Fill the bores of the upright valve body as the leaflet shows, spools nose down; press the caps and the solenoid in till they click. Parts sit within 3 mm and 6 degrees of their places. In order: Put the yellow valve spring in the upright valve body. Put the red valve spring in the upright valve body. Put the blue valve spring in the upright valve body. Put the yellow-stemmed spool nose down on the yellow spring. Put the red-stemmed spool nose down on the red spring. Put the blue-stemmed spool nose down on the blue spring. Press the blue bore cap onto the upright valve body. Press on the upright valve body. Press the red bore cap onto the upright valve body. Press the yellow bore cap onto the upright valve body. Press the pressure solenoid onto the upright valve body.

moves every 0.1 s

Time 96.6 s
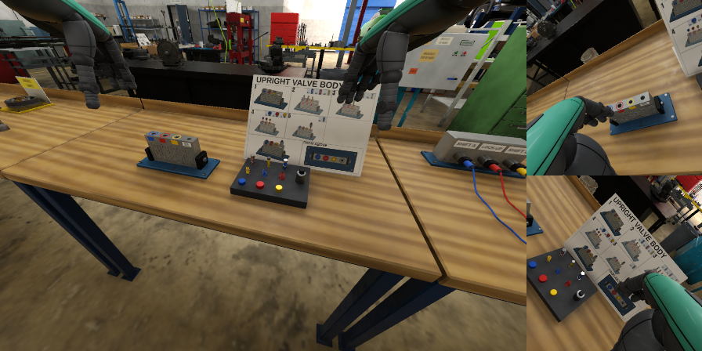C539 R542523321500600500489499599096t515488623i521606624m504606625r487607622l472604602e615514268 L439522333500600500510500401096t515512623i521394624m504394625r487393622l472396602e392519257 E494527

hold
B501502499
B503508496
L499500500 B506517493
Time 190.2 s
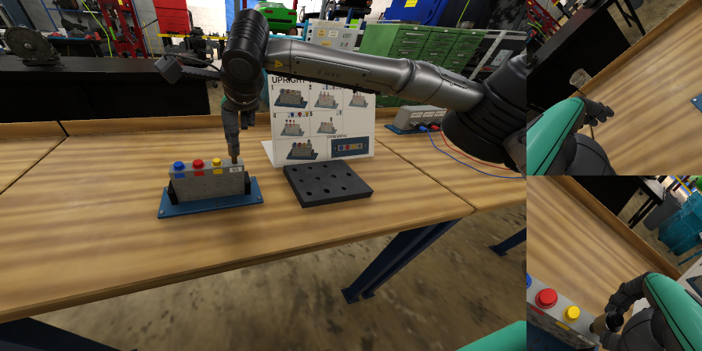C540 R488555342500600500475500597019t515529624i523564625m507563625r490542556l478542551e578516302 L406521301500600500525500403096t515512623i521394624m504394625r487393622l472396602e379525217 E485528

hold
R500501500
R501502501
R501504501
R500504501
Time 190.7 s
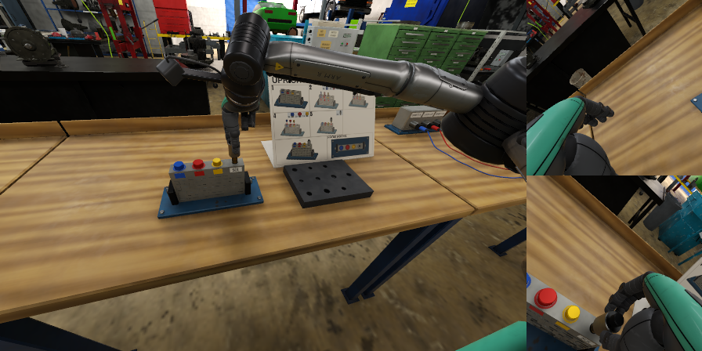C540 R488556342500600500475500597019t515529624i523564625m507563625r490542556l478542551e579516302 L406521301500600500525500403096t515512623i521394624m504394625r487393622l472396602e380525217 E485528

R500506500
R500508500
R500510500
R500510500
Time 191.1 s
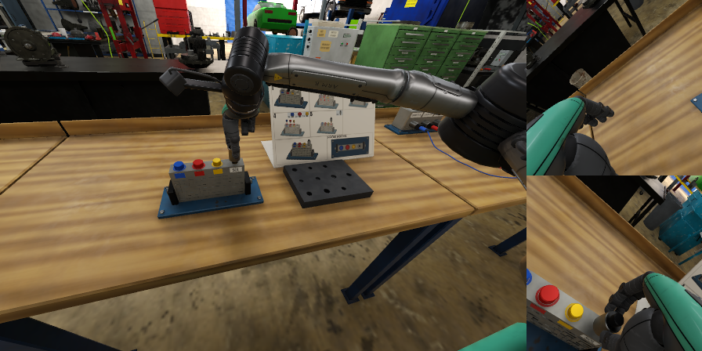C540 R488560342500600500475500597019t515529624i523564625m507563625r490542556l478542551e579518303 L406521301500600500525500403096t515512623i521394624m504394625r487393622l472396602e380525218 E485528

R500510500
R500510500
R500512500
R500515500
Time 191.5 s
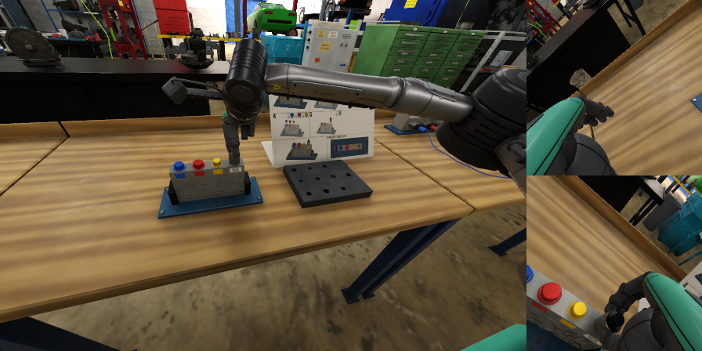C539 R487562343499600501475499597019t515529624i523564625m507563625r490542556l478542551e579519303 L406521301500600500525500403096t515512623i521394624m504394625r487393622l472396602e379525218 E485528

R500515500
R500513500
R500507500
R500500500
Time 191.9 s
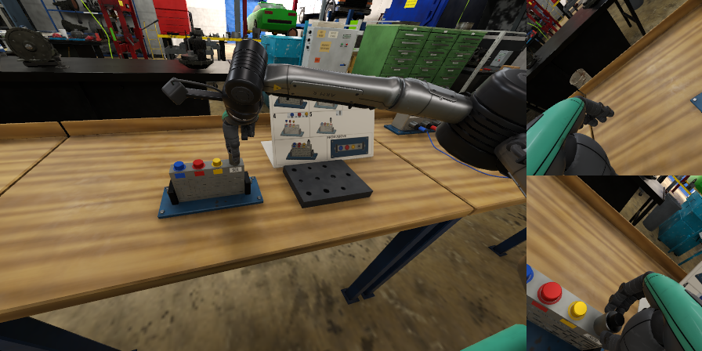C539 R488562343499600500475499597019t515529624i523564625m507563625r490542556l478542551e579519303 L406521301500600500525500403096t515512623i521394624m504394625r487393622l472396602e379525218 E485528

R500497500
R500496500
R500496500
R500496500
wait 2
Rt501516496i499493498m499492497
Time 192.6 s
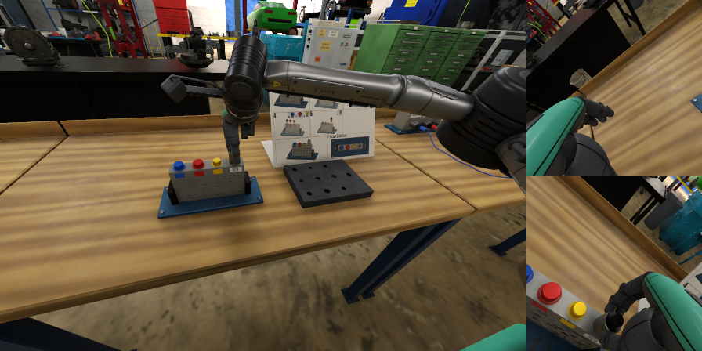C540 R488561342500600500475500597020t515529624i523564625m507563625r490542556l478542551e579519303 L406521301500600500525500403096t515512623i521394624m504394625r487393622l472396602e380525217 E485528

R500495500t500501500i500501500m500499500
Rt500499500m500501500
Rt500499500i500502500m500502500
Rt500499499i500502500m500502499
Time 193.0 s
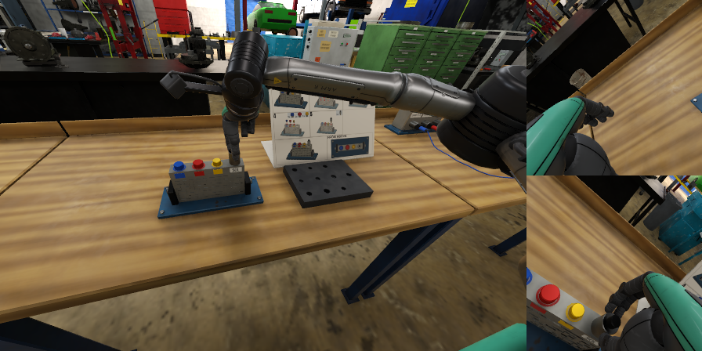C540 R488560343499600500475500597025t515526625i523566625m507565626r490542556l478542551e579518303 L406521301500600500525500403096t515512623i521394624m504394625r487393622l472396602e380525218 E485528

R500500499t500499499i500503500m500503499
R500494499t500493500i500508500m500509500r500500503l501498502
R501485499t500490500i500512500m500512500r500499504l501497503
R501474499i500509500r500498507l500498505
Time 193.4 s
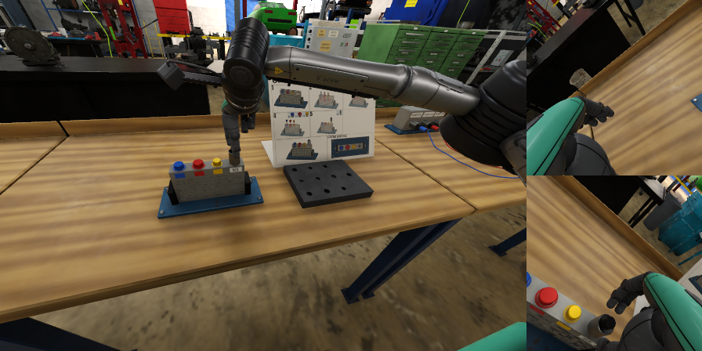C540 R488556342500600500475500597043t515518624i524576625m507576625r490541559l479539554e579517302 L406521301500600500525500403096t515512623i521394624m504394625r487393622l472396602e380525217 E485528

R503466498
R512462494r500500504
R521463491m499501500r500500502l501500502
R528469489r500500502
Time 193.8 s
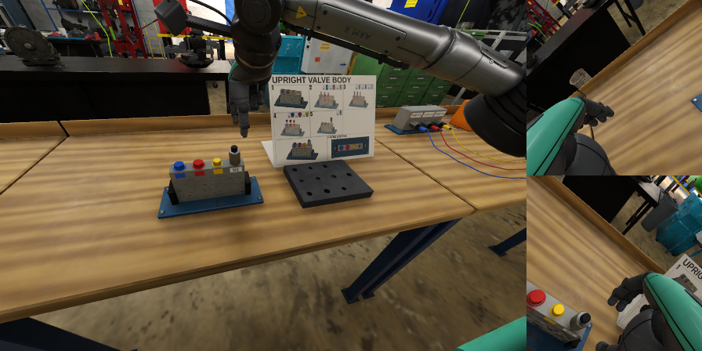C540 R493542340500600500475500597048t515515624i524578625m507578625r490540564l478539557e582512300 L406521301500600500525500403096t515512623i521394624m504394625r487393622l472396602e380525217 E485528

R531476488r500500502l501500502
R528484488l500500502
R523489490
R517493493
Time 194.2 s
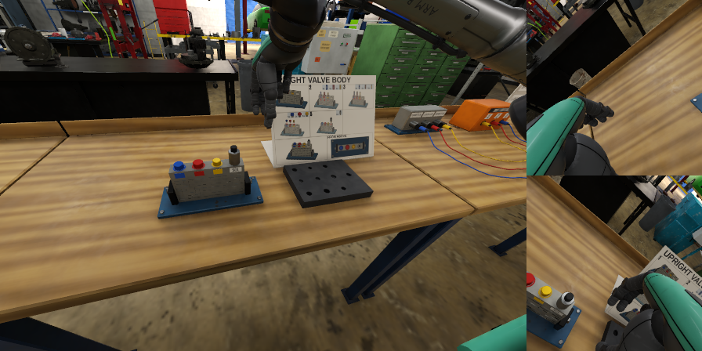C540 R505534335500600501475499597048t515515624i524578625m506579625r490540566l478539559e591511295 L406521301500600500525500403096t515512623i521394624m504394625r487393622l472396602e379525218 E485528

R512495495
R507498498
hold
R500500500
